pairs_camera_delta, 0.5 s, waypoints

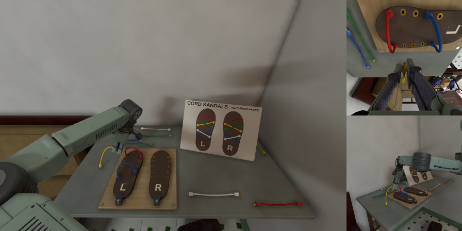R -272 163 639, -42 75 51, -5 54 -84, 12. Base. Camera 608, 0 -84 -54

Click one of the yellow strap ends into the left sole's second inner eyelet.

position x=+86 y=+35 z=+22 rotation rx=-0.2 ry=+0.1 rz=-0.3 grip=-12 | base forward=+0 left=+0 turn_left=+0.0
